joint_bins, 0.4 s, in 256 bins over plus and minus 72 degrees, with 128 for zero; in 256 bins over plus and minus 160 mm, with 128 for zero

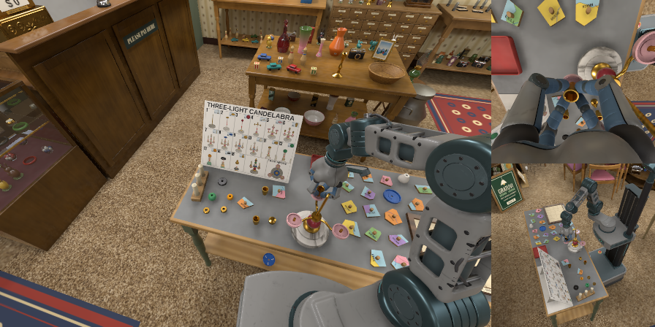R joints 67 -88 17 113 0 50 -107, 457 -28 155, 0 0 -100, -61 79 0, 19, tips 0 -23 156, 18 0 156, 0 15 156, -19 0 157. Torso joints 580. Base. Head 8 50. Camera 16 174 787, 64 9 -77, 14 -99 0

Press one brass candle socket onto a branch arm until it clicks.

128 128 124 127 128 133 128 8 128 120 134 140 128 139 128 139 139 116 128 139 129 128 128 128 128 128
